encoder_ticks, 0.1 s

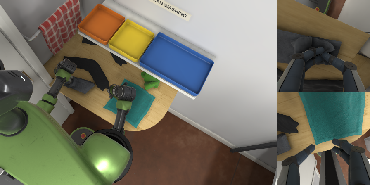R joints -18 -6 122 35 -94 128, 401 -48 149, 0 0 -100, -17 -99 0, 45, tips 0 -31 146, 12 30 147, -12 30 147. L joints 9 -10 105 -38 -98 -87, 372 330 18, 1 -4 -100, -28 96 -4, 0, tips 0 5 139, 12 -8 143, -12 -8 143. Torso joints 687. Base. Camera 67 -257 1284, 36 9 -93, 50 -86 11
1838,1985,3439,2443,978,3502,45,0,-31,146,12,30,147,-12,30,147,2153,1929,3245,1620,930,1054,0,0,5,139,12,-8,143,-12,-8,143,687,0,0,2048

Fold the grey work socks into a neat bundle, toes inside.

1838,1985,3439,2443,978,3502,45,0,-32,146,12,30,147,-12,31,147,2147,1930,3243,1621,927,1059,0,0,-10,131,12,8,136,-12,7,136,687,0,0,2048
